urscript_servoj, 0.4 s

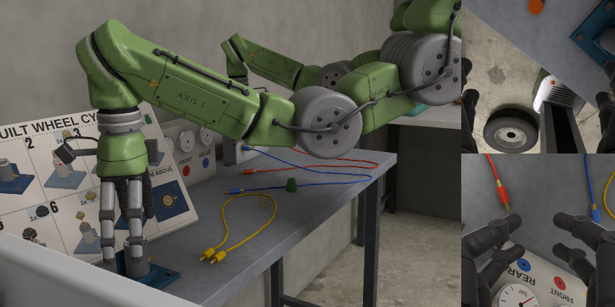R joints 19 6 49 56 121 144 0, 528 -358 133, -1 -3 -100, -23 97 -3, 30, tips 19 -23 146, 18 23 147, -18 23 147, -18 -23 146. L joints 22 15 40 63 108 162 -168, 536 377 168, 0 0 -100, 28 -96 0, 126, tips 18 74 147, 18 -74 147, -18 -74 147, -18 74 147. Torso joints 807. Base. Camera 235 976 453, 23 -94 -26, -97 -23 -4
servoj([0.3318, 0.1001, 0.8576, 0.9847, 2.1165, 2.5150, 0.0019]) # right
rq_move(194) # right
set_thumb([0.019, -0.023, 0.146]) # right
set_index([0.018, 0.023, 0.147]) # right
set_middle([-0.018, 0.023, 0.147]) # right
set_ring([-0.018, -0.023, 0.146]) # right
servoj([0.3780, 0.2567, 0.6927, 1.1014, 1.8840, 2.8213, -2.9245]) # left
rq_move(0) # left
set_thumb([0.018, 0.074, 0.147]) # left
set_index([0.018, -0.074, 0.147]) # left
set_middle([-0.018, -0.074, 0.147]) # left
set_ring([-0.018, 0.074, 0.147]) # left
set_torso([0.807])
set_base([0.000, 0.000, 0.0000])

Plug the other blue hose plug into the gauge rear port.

servoj([0.1285, 0.0615, 0.8074, 1.0066, 2.2063, 2.4168, -0.1328]) # right
rq_move(195) # right
set_index([0.018, 0.024, 0.147]) # right
set_middle([-0.018, 0.024, 0.147]) # right
set_ring([-0.018, -0.023, 0.147]) # right
set_base([0.000, 0.000, 0.0002])
